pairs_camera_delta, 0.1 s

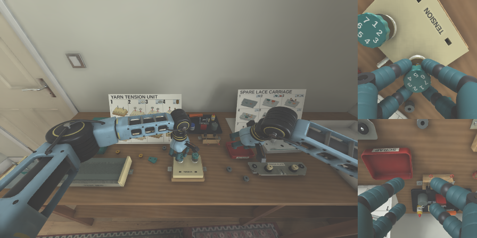R 266 104 519, 0 42 91, -100 0 0, 30, tips 19 -23 131, 19 23 131, -19 23 131, -19 -23 131. L 5 174 576, 0 76 65, -63 50 -59, 10, tips 19 12 130, 19 -14 131, -19 -13 130, -19 13 131. Base. Head 0 40. Camera 598, 0 -76 -65

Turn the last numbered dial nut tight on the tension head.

R: position x=+0 y=+0 z=+0 grip=+1 thumb thumb_x=+0 thumb_y=+1 thumb_z=-1 index index_x=+0 index_y=+0 index_z=+0 middle middle_x=+0 middle_y=+0 middle_z=+0 ring ring_x=+0 ring_y=+0 ring_z=+0 | L: position x=+1 y=+0 z=-1 rotation rx=+0.0 ry=+13.5 rz=+11.4 grip=-10 thumb thumb_x=+0 thumb_y=-4 thumb_z=-1 index index_x=+0 index_y=+8 index_z=-3 middle middle_x=+0 middle_y=+5 middle_z=-2 ring ring_x=+0 ring_y=-9 ring_z=-3 | base forward=+0 left=+0 turn_left=+0.0
